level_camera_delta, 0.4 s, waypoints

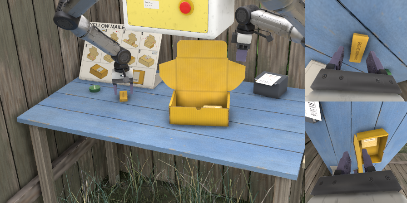R 329 629 1677, -10 99 2, -17 0 -99, 32. L -173 835 1847, 0 100 0, -100 0 -6, 62. Base. Camera 871, -2 44 90, 100 5 0

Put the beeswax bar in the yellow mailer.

R500500500 L499519500500500500482 B500500500
